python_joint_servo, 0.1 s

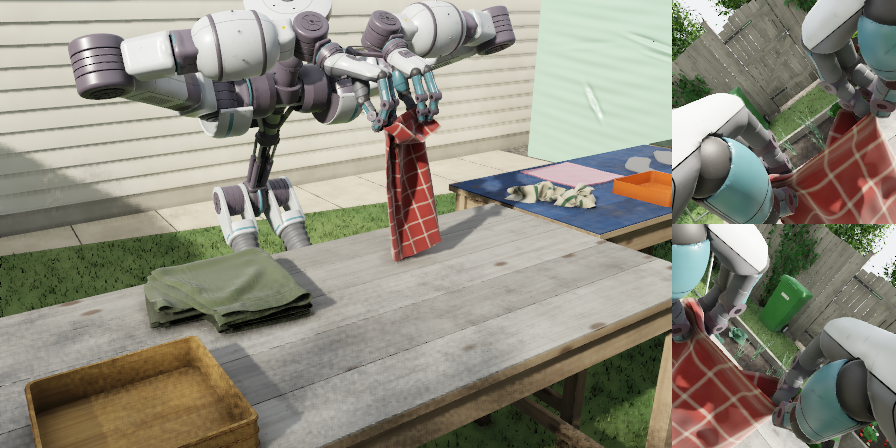R joints 143 50 -90 128 63 -67 60, 671 -52 1157, 29 6 -96, 86 41 29, 0, tips 23 58 152, 30 75 154, 6 59 152. L joints 149 46 -94 133 60 -88 85, 643 84 1157, 29 6 -95, -96 2 -29, 0, tips 23 -50 151, 29 -70 154, 6 -70 153. Torso joints 366. Base. Camera 1739 -795 1383, -81 48 -33, 51 86 -2
right.servo_j([2.494, 0.874, -1.563, 2.231, 1.105, -1.175, 1.055])
right.gripper.move(0.000)
right.move_thumb(0.023, 0.058, 0.152)
right.move_index(0.030, 0.075, 0.154)
right.move_middle(0.006, 0.059, 0.152)
left.servo_j([2.599, 0.809, -1.633, 2.319, 1.056, -1.535, 1.484])
left.gripper.move(0.000)
left.move_thumb(0.023, -0.050, 0.151)
left.move_index(0.029, -0.070, 0.154)
left.move_middle(0.006, -0.070, 0.153)
torso.move(0.366)
base.move(0.000, 0.000, 0.000)

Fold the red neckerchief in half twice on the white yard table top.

right.servo_j([2.484, 0.858, -1.590, 2.199, 1.079, -1.146, 1.052])
right.move_thumb(0.025, 0.083, 0.139)
right.move_index(0.029, 0.059, 0.148)
right.move_middle(0.006, 0.054, 0.149)
left.servo_j([2.588, 0.813, -1.661, 2.290, 1.032, -1.501, 1.467])
left.move_thumb(0.025, -0.073, 0.141)
left.move_index(0.029, -0.053, 0.147)
left.move_middle(0.006, -0.063, 0.150)
torso.move(0.365)
